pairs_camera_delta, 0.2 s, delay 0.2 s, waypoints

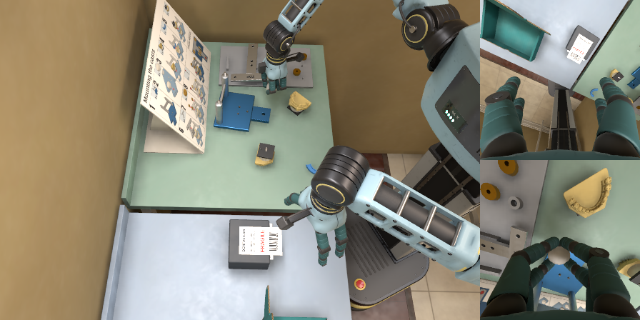R 105 -238 1324, -1 47 88, 31 84 -44, 0, tips 19 -8 130, 19 7 130, -19 13 131, -19 -16 131. L 142 127 790, -2 47 88, -43 -80 42, 112, tips 19 66 131, 19 -66 131, -19 -66 131, -19 66 131. Camera 1139, 2 -47 -88

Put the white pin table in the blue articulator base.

R: position x=-27 y=+62 z=-12 rotation rx=-0.1 ry=-6.3 rz=-10.9 thumb thumb_x=-1 thumb_y=+5 thumb_z=-2 index index_x=+0 index_y=-10 index_z=-5 middle middle_x=+0 middle_y=-10 middle_z=-4 ring ring_x=+0 ring_y=+12 ring_z=-5 | L: position x=+0 y=+0 z=+0
